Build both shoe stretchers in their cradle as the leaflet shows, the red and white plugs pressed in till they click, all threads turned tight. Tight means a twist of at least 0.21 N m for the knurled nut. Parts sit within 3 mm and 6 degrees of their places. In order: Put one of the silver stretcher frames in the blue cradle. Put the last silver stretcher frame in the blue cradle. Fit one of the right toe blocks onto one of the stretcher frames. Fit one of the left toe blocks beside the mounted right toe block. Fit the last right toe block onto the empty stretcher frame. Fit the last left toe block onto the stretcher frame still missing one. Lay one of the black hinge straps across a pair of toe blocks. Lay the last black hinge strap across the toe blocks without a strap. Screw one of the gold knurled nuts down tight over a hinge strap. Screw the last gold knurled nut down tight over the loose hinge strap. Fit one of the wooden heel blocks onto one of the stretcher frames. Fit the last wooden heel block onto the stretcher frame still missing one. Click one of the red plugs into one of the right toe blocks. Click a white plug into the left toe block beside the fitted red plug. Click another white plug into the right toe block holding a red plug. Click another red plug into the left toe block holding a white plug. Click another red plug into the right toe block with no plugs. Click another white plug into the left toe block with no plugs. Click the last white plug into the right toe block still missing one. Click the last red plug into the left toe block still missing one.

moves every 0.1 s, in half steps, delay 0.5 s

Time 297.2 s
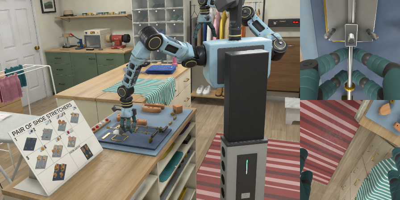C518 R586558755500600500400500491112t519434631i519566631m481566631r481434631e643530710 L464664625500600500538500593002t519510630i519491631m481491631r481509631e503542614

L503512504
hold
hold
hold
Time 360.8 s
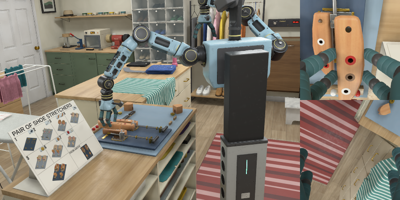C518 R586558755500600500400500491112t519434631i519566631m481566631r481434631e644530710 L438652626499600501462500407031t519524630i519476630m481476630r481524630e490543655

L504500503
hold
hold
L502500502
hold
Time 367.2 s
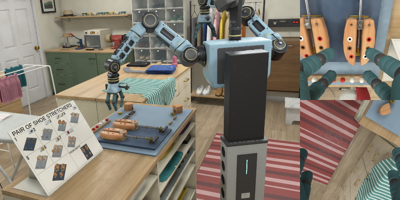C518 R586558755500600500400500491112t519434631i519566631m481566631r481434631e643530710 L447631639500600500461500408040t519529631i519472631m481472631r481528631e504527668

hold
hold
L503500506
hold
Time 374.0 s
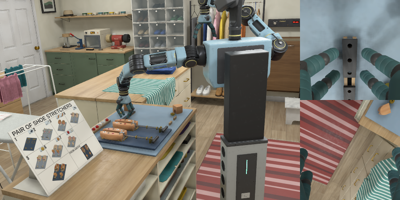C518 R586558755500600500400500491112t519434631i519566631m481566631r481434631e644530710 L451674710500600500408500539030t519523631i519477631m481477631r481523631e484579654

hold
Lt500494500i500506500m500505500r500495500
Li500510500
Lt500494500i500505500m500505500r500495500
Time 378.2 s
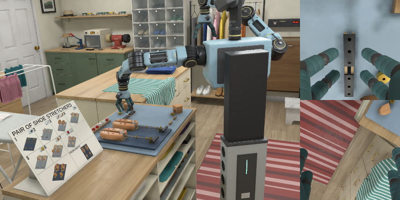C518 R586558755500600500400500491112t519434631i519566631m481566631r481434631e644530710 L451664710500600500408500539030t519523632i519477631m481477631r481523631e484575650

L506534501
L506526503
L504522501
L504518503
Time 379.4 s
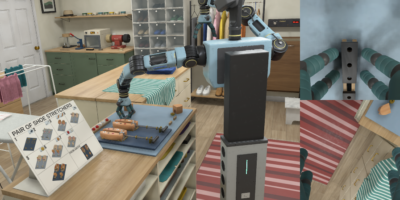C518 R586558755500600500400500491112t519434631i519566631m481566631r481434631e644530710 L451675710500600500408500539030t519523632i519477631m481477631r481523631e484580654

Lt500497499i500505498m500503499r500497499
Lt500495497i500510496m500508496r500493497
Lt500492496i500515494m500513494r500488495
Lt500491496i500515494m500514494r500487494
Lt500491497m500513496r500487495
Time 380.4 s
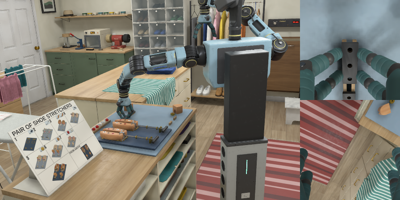C518 R586558755500600500400500491112t519434631i519566631m481566631r481434631e644530710 L451675710500600500408500539017t519516631i519483631m481483631r481516631e484580654

L506436501
L510412485
L517400462e500430437
L531420419e512410411
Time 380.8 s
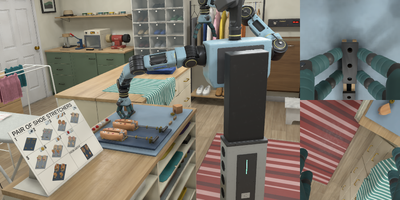C518 R586558755500600500400500491112t519434631i519566631m481566631r481434631e644530710 L451673710500600500408500539017t519516631i519483631m481483631r481516631e484580654

L542452379e524402396
L552482348e536398394
L556496334e546406397
L559500330
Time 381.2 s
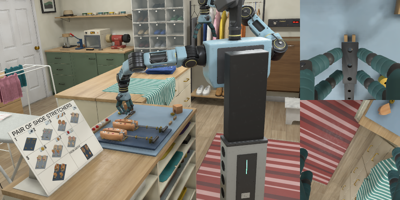C518 R586558755500600500400500491112t519434631i519566631m481566631r481434631e644530710 L452662708499600500408499539017t519516631i519483631m481483631r481516631e484572648

L558502334
L550502363
L539506400
L524512443
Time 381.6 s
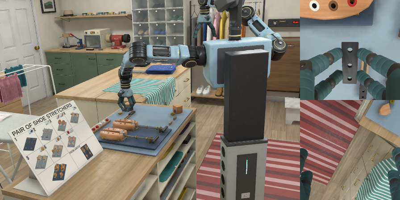C518 R586558755500600500400500491112t519434631i519566631m481566631r481434631e644530710 L458656687499600501408498539017t519516631i519483631m481483631r481516631e488557633

L514520474498500498500
L507518491
L504512499498500498500
hold
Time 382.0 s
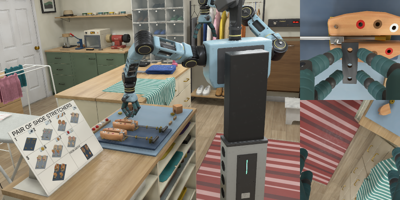C518 R587558755500600500400500491112t519434631i519566631m481566631r481434631e643530710 L466656663499600501408499539017t519516631i519483631m481483631r481516631e496545622

L506502503
hold
hold
L503510504
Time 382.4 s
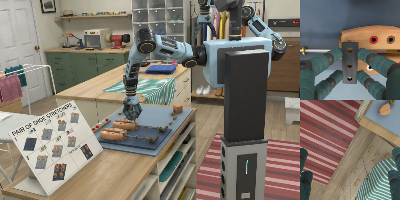C518 R586558755500600500400500491112t519434631i519566631m481566631r481434631e643530710 L467658661500600501408500539017t519516631i519483631m481483631r481516631e497545622

L503516504
L503522504m500514495
L505520505
L505514505
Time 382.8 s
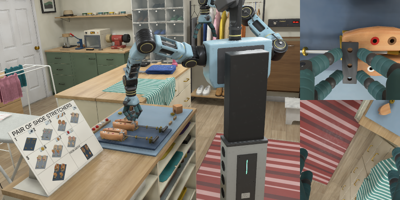C518 R586558755500600500400500491112t519434631i519566631m481566631r481434631e644530710 L467658661501600500408501539017t519516631i519483631m481483631r481516631e497545622

hold
hold
hold
L503506504
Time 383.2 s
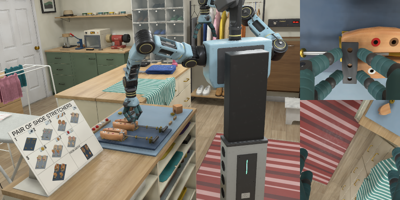C518 R586558755500600500400500491112t519434631i519566631m481566631r481434631e643530710 L467661661501600500408501539017t519516631i519483631m481483631r481516631e496546623

L503512504500500498500
L503514504
Lt500494498i500511496m500510496r500491497
Lt500498499i500504499m500504499r500497499
Lt500501500i500499500m500499500r500501500
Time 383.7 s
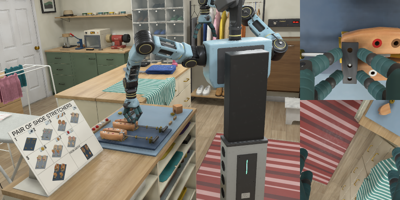C518 R586558755500600500400500491112t519434631i519566631m481566631r481434631e644530710 L467662661501600500408501539017t519516631i519483631m481483631r481516631e495547623

Lt500503500i500497500m500497500r500503500
Lt500503500i500497500m500496500r500503500
Lt500503500
hold
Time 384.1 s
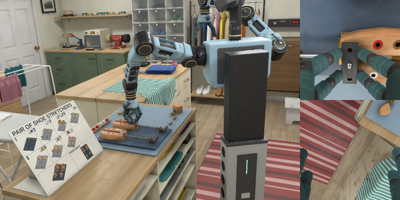C518 R586558755500600500400500491112t519434631i519566631m481566631r481434631e643530710 L467663661502600501408501539018t519517631i519483631m481483631r481517631e494548624

hold
hold
hold
L506500503
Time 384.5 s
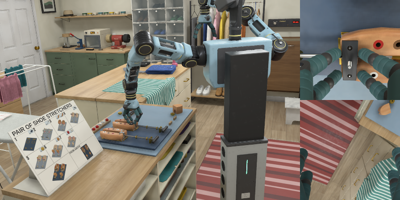C518 R586558755500600500400500491112t519434631i519566631m481566631r481434631e643530710 L467663661502600501408501539025t519520631i519479632m481478631r481520631e494548624

L506490503t500501501
L506478503e514498474
L503464504i500499500
L503458506t500502500i500498500m500499500r500502500
L503468525
L502482549r500502500
L495494596
L492500640498500502500
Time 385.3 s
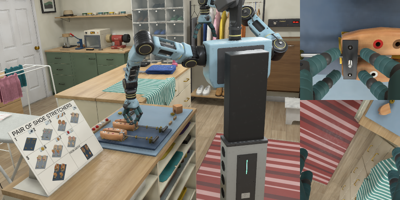C518 R586558755500600500400500491112t519434631i519566631m481566631r481434631e643530710 L467661661502600501408501539026t519521631i519479632m481478631r481520631e496547622

L489502674e446574572
L489502690e447590582
L490502696e454602591
L490502696e464608602
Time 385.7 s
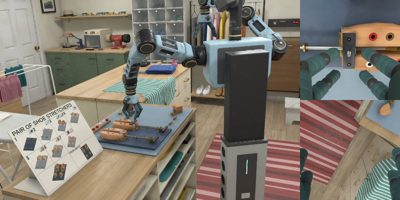C518 R587558755500600500400500491112t519434631i519566631m481566631r481434631e643530710 L467656664502600501408501539029t519523631i519477632m481478631r481522631e495546623

L490504696502498502500
L491508688
L493524656
L497538617
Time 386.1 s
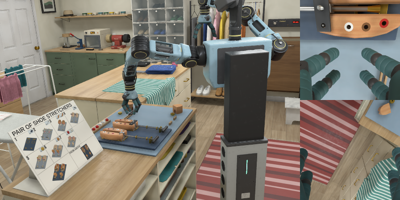C518 R586558755500600500400500491112t519434631i519566631m481566631r481434631e644530710 L464656690501600499408501539029t519523631i519477632m481477631r481523631e487559636

L501544569501500504500
L501540534
L502528514
hold
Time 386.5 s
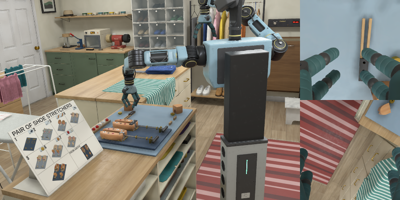C518 R586558755500600500400500491112t519434631i519566631m481566631r481434631e644530710 L461657719501600499408502539029t519523631i519477632m481477631r481523631e484578656

hold
hold
hold
hold
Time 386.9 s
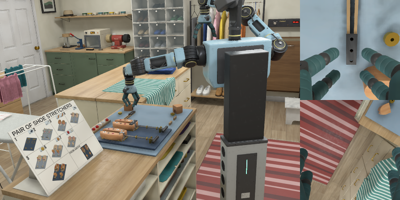C518 R586558755500600500400500491112t519434631i519566631m481566631r481434631e644530710 L461662730501600500408501539029t519523631i519477632m481477631r481523631e486585664

L502518502
L502532500
L502546502
L502550502
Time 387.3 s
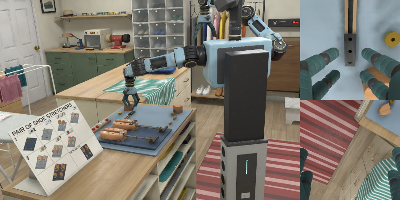C518 R586558755500600500400500491112t519434631i519566631m481566631r481434631e644530710 L460664730500600500408500539029t519523631i519477632m481477631r481523631e486586664

L502544502
L502536502
L502528500
L504524501
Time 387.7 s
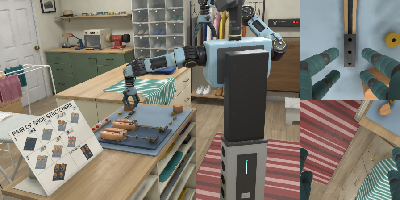C518 R586558755500600500400500491112t519434631i519566631m481566631r481434631e644530710 L460667730500600500408500539029t519523631i519477632m481477631r481523631e486587665

L504518503
L504514503
hold
hold
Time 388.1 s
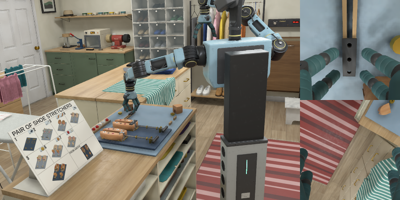C518 R586558755500600500400500491112t519434631i519566631m481566631r481434631e644530710 L460672730500600500408500539029t519523631i519477632m481477631r481523631e487590666

hold
Lt500494500i500506500m500506500r500495500
hold
Lt500494500i500506500m500506500r500495500
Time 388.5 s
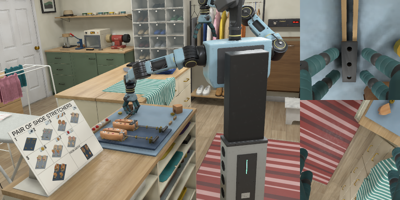C518 R586558755500600500400500491112t519434631i519566631m481566631r481434631e644530710 L460675730500600500408500539029t519523631i519477632m481477631r481523631e488591667

Lt500494500i500506500m500506500r500495500
Lt500499499i500502499m500502499r500499500
Lt500496498i500507497m500507497r500495498
Lt500493497i500513495m500512495r500490496
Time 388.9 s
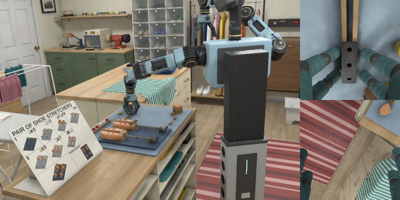C518 R586558755500600500400500491112t519434631i519566631m481566631r481434631e644530710 L460675730500600500408500539021t519519631i519481632m481481631r481520631e488591667

Lt500490497i500515494m500514495r500487495
Lt500491497
hold
Lm500513495
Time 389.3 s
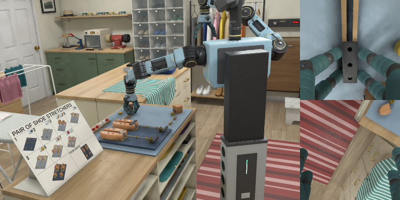C518 R586558755500600500400500491112t519434631i519566631m481566631r481434631e644530710 L460675730500600500408500539018t519517631i519483632m481483631r481518631e488591667

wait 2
L504490503
L504476503
L504456503
L502436498
L502412484
L501400464
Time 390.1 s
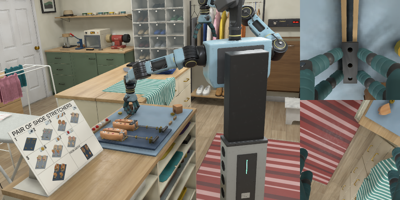C518 R586558755500600500400500491112t519434631i519566631m481566631r481434631e644530710 L460675730500600500408500539017t519517631i519483631m481484631r481517631e488591667

L496420421
L494452380
L491480352e497390383
L491494337
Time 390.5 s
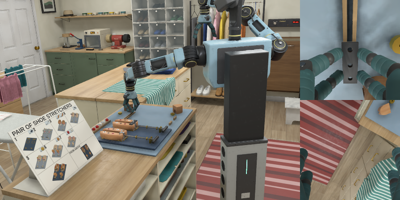C518 R586558755500600500400500491112t519434631i519566631m481566631r481434631e644530710 L460668730499600500408499539017t519517631i519483631m481484631r481517631e486586664

L492500331
L493502328
L493500328498500498500
L491500327e544428415
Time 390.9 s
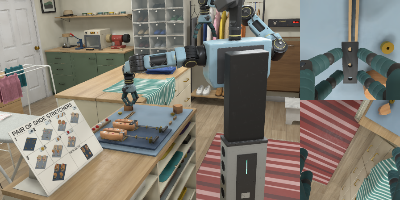C518 R586558755500600500400500491112t519434631i519566631m481566631r481434631e644530710 L459656715499600501408498539017t519517631i519483631m481484631r481517631e484573649

L491500327498500498500e545446419
L490500329e547460419
L492500330e546472423
L490500331498500500500e548484424
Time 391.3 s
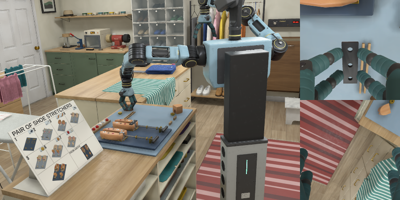C518 R586558755500600500400500491112t519434631i519566631m481566631r481434631e644530710 L457656692499600501408499539017t519517631i519483631m481484631r481517631e487557635

L492500331e548496424
L493502338
L496502366
L499504403
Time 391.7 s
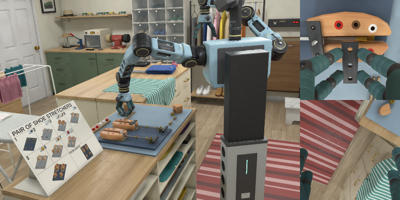C518 R586558755500600500400500491112t519434631i519566631m481566631r481434631e644530710 L456656665500600501408499539017t519517631i519483631m481484631r481517631e495547623

L501510446498502500500
L501516476
L503516494
hold
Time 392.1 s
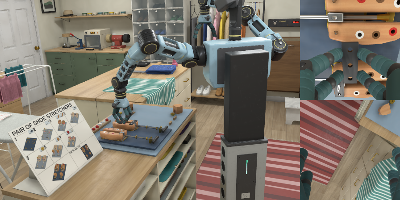C518 R586558755500600500400500491112t519434631i519566631m481566631r481434631e643530710 L454656639500600501408499540017t519517631i519483631m481484631r481517631e503545612

L504504503
hold
hold
hold
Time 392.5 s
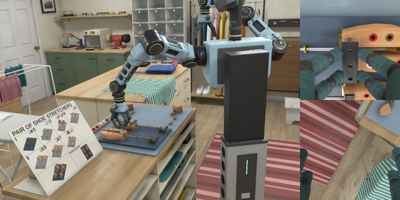C518 R586558755500600500400500491112t519434631i519566631m481566631r481434631e643531710 L453658629500600501409500540017t519517631i519483631m481484631r481517631e504546610

hold
hold
hold
L501498504
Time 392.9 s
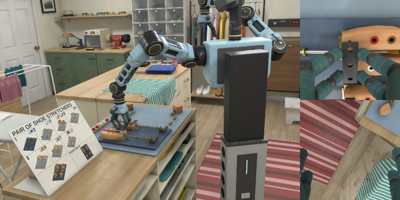C518 R586558755500600500400500491112t519434631i519566631m481566631r481434631e643530710 L453658629500600500409500540017t519517631i519483631m481484631r481517631e504546610

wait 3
L503508504
L505516505500498498500
L505520505
L504518503
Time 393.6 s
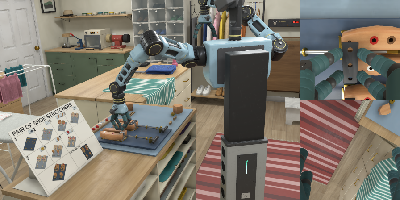C518 R586558755500600500400500491112t519434631i519566631m481566631r481434631e643530710 L453658629500600500409500540017t519517631i519483631m481484631r481517631e504546610

L504514503500500500500
hold
hold
hold
hold
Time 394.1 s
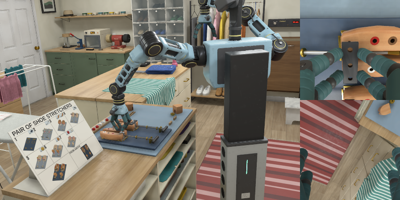C518 R586558755500600500400500491112t519434631i519566631m481566631r481434631e643530710 L453661629501600501408501540017t519517631i519483631m481484631r481517631e503548611

L505504505500500502500
L505510505
L505512505
Lt500494498i500510497m500510497r500490497
